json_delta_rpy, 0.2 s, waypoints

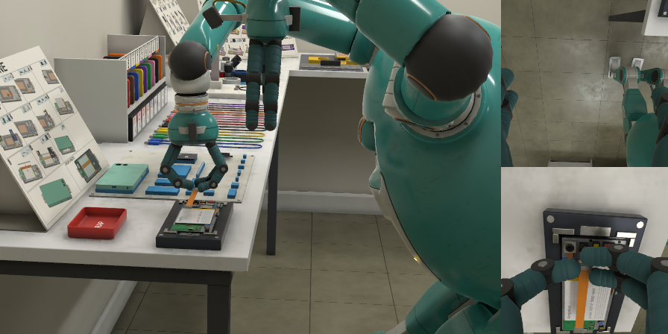R 467 27 810, -5 2 -100, -99 -14 5, 3, tips 0 -12 129, 12 5 128, -12 11 131. L 321 383 1038, 0 0 -100, 0 -100 0, 126, tips 0 75 145, 12 -74 147, -12 -74 147. Base. Camera 250 1468 1251, 8 -96 -26, -100 -9 2

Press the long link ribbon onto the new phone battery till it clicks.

{"right": {"position": {"x": -3.1, "y": 20.4, "z": -7.0}, "rotation": {"roll": 0.2, "pitch": 0.0, "yaw": -0.2}, "grip": 0.00, "thumb": {"thumb_x": 0.0, "thumb_y": 3.9, "thumb_z": -2.5}, "index": {"index_x": 0.0, "index_y": 0.4, "index_z": -0.1}, "middle": {"middle_x": 0.0, "middle_y": -6.4, "middle_z": -3.3}}, "left": {"position": {"x": 0.3, "y": -0.3, "z": 0.2}}, "base": {"forward": -0.2, "left": 0.0, "turn_left": 0.0}}
